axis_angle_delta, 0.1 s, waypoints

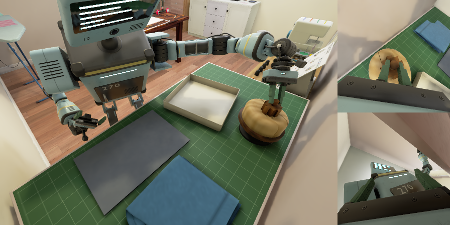R 186 -183 833, 44 57 69, 4 75 -66, 110. L 610 539 998, 54 -38 -75, -56 -83 2, 22. Base. Camera 856 -58 1416, -64 30 -71, 43 90 -1

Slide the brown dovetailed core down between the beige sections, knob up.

right position: 0.0 0.0 0.0
left position: 0.0 0.0 -2.4; rotation: 0.62 0.78 -0.01 0.2; gripper: 0.0
base: 0.0 0.0 0.0
